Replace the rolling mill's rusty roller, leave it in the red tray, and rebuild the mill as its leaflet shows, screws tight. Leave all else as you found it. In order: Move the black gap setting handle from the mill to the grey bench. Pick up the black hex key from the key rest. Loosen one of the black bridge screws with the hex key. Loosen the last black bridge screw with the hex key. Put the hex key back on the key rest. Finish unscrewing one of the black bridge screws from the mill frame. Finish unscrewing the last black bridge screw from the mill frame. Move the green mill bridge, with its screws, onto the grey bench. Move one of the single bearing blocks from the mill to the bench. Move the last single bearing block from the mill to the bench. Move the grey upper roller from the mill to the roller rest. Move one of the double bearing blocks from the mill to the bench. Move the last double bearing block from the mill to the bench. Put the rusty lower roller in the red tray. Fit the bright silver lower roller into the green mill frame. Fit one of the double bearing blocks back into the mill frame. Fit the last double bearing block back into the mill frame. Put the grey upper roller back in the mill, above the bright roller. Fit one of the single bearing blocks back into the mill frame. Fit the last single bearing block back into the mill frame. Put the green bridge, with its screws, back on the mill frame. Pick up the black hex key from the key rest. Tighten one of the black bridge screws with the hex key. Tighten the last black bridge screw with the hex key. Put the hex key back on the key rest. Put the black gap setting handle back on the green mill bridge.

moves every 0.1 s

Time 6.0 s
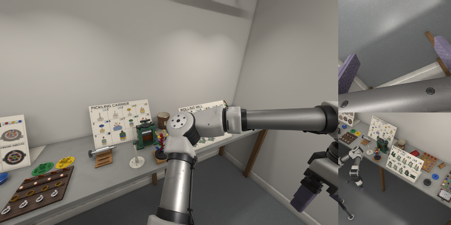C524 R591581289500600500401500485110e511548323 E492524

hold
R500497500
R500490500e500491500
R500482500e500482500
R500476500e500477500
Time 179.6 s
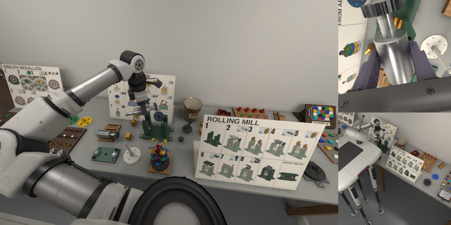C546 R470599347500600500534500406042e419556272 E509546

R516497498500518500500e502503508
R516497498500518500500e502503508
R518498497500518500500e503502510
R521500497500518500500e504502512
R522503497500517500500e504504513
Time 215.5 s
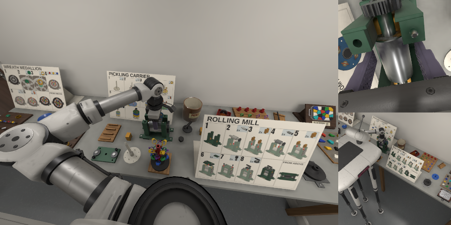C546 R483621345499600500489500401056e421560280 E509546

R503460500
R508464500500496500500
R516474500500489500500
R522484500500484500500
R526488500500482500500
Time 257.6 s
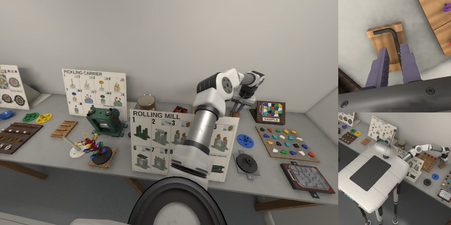C546 R607631379500600500411500545018e537553326 E509546

R498512500
R497524500499499500500
R497528500e495519507
R499523501e495520507
R500514500e496513504
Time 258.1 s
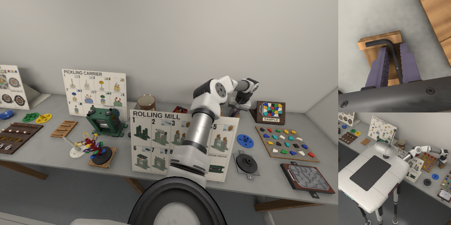C546 R606642379500600499410500544018e535560328 E509546

hold
hold
R500500500
R500500500500500500482
hold
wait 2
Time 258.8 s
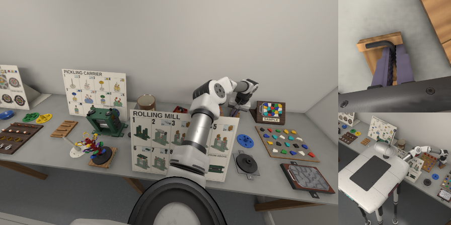C546 R606643379500600499410500544007e535561328 E509546

hold
hold
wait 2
R500486500e495496500
R499471500e493490500
R491462499500498500500e485482501
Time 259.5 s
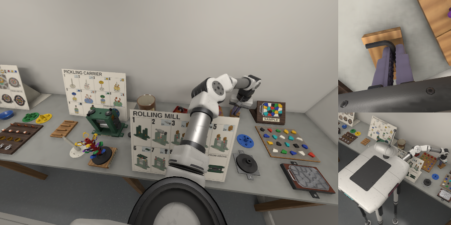C546 R606635379500600499410500544006e533559329 E509546

R482462497500496500500e474479503
R467471493500492500500e459477506
R454481490500487500500e446480507
R447487489500485500500e439486505
R446488488499485501500e438495503
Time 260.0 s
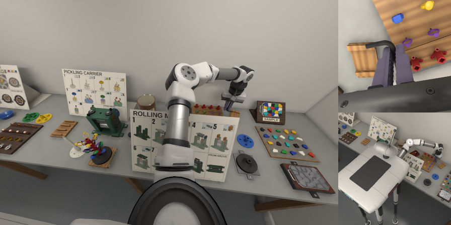C546 R585623374501600500403500526006e510548331 E509546

R446488488499486501500e439503501
R446488489499486500500e440504497
R445488489500485500500e441506493
R446488489500485500500e446500488
R446489488499485501500e448501485
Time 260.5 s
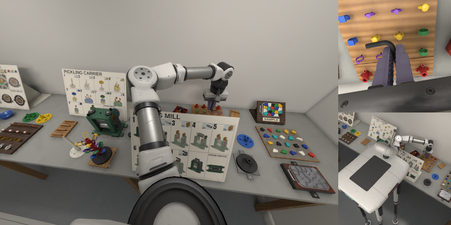C546 R557616368501600501400501500006e479549328 E509546

R446488488499485501500e450502482
R446488488499485500500
R446489488499485500500e453503476
R446488488499485500500e455507475
R446489488499486500500e458503471
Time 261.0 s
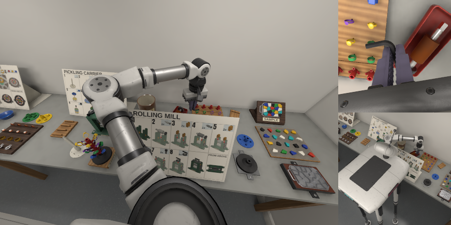C546 R529610361501600500404501473006e453550316 E509546

R446488489500486501500
R446488488500485501500
R446488488499485500500
R447488488499485500500
R447488488499486500500
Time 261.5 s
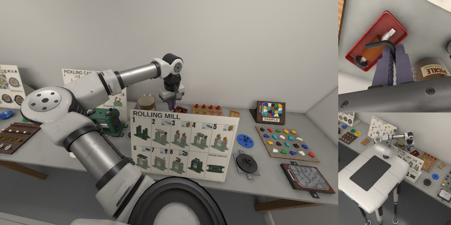C546 R500603355500600500414500448006e434547296 E509546

R447488488500486500500
R446488488500485501500
R446489488500485501500
R446491488499486500500
R446492488499486500500e487498462
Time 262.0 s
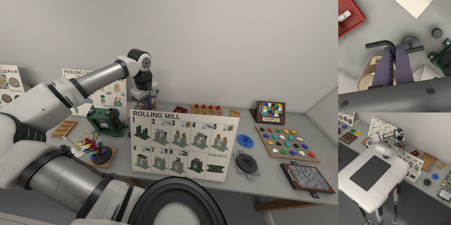C546 R472598348501600500431500428006e423547275 E509546

R446495488500485500500e490497463
R446498488500485501500
R446502488500485501500
R445504488500485500500
R446506488500486500500
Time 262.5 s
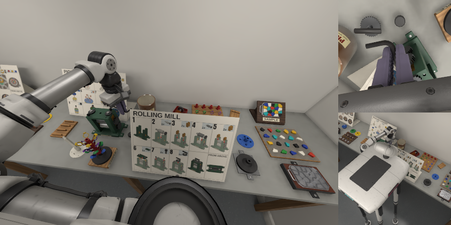C546 R443598342501600500453500411006e418548257 E509546

R446506488500486501500
R446506488500486501500
R446507488500485500500
R447507488500485500500
R449506489500486500500
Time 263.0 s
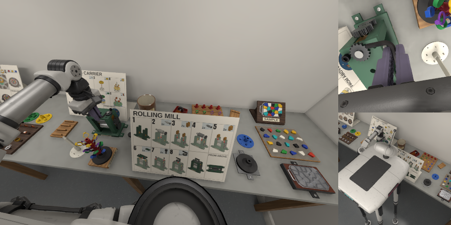C546 R414602335501600500478500402006e416551246 E509546

R457505491500489501500
R467504493500492501500
R483502496500495501500
hold
R500500500
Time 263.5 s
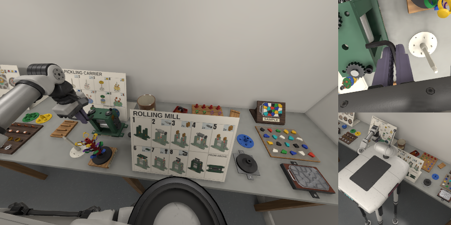C546 R403603333500600500489500401006e416553244 E509546

hold
R500502500500500500508
R500510501
R499520502
R499527502
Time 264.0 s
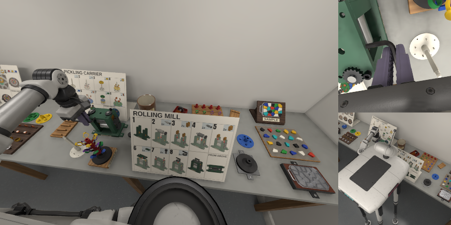C546 R403607333500600500489500401006e415555244 E509546

R499528503500501499500
R501520509
R502509514500500500500
R502498513
R501490507
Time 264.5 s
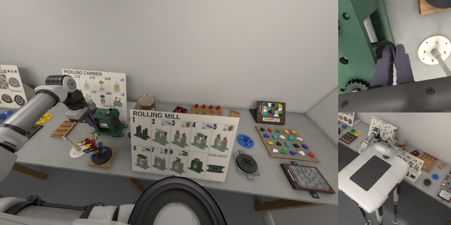C546 R403615338500600500488500401007e414559248 E509546

R500486503
R500485501
R500488503
R501490506
R501493508
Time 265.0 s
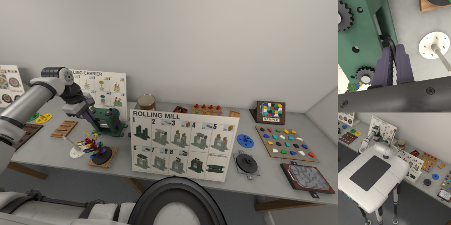C546 R403608340500600500488500401007e415556250 E509546

R501495508
R501498507
R501499506
R500500504500500500508
hold
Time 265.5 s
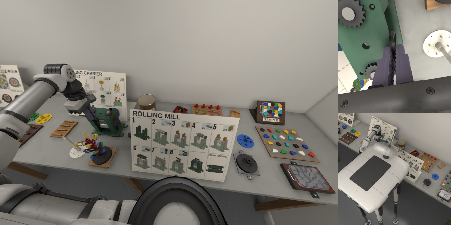C546 R403607343500600500488500401006e415556254 E509546

hold
hold
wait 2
R500491496500500500490
R500481493
R499476495500496500500
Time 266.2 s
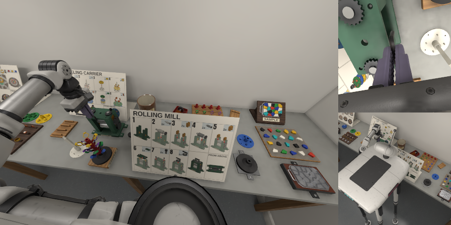C546 R403602341500600500489500401005e416554253 E509546

R500477499500492500500
R500483501500487499500
R500490501500483499500
R500493500500481499500e503490500
R500493500500481499500
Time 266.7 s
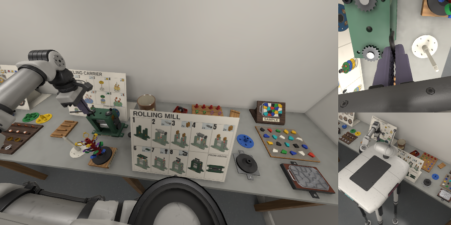C546 R403596341502600500517500401005e417549253 E509546

R500493500501481499500
R499493501501481500500
R499493501500481500500
R500494501500481499500
R500494500500482499500
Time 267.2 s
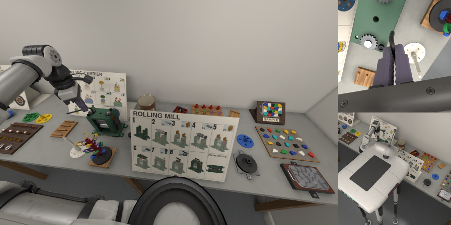C546 R403592342502600502550500413005e419545253 E509546

R499495500500482499500
R500495501500481499500
R500496501500481499500e500502500
R499496501500481500500e498507499
R498498501501481500500e498505500
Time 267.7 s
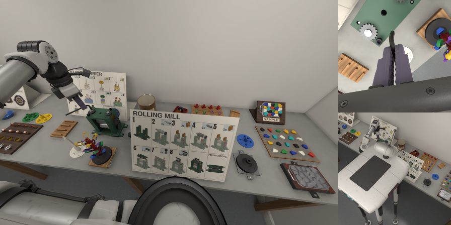C546 R403589342503600503576500436005e419545253 E509546

R498500502501481499500
R498501502501482499500
R498503503500482500500
R497505502500482500500
R498507502501486500500
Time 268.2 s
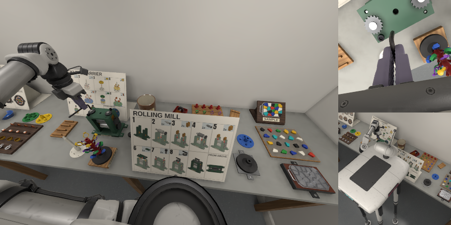C546 R401591343502600505593500464005e419544253 E509546

R498507501501490500500
R499505501
hold
R500501500500500500500
hold
R499501499
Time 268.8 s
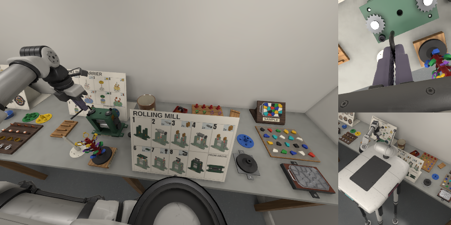C546 R401593344502600505595500470005e419545253 E509546

R491504498500500502500
R483508496500500503500
R484511496500500503500
R489512496
R495511498
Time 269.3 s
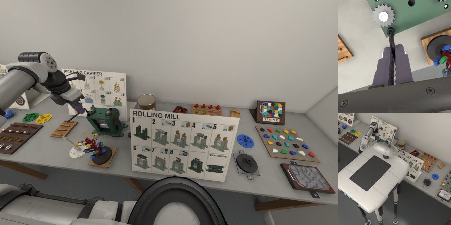C546 R395597342498600505595503470005e418547251 E509546

R498508499
R499504499
hold
hold
R500502500
R500502501
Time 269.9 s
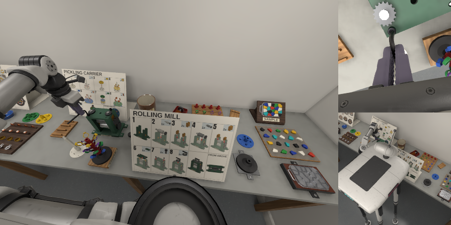C546 R394599342498600506595503470005e418548251 E509546

hold
R500502502
R500502502
R500502502500499501500
R501500501500496500500
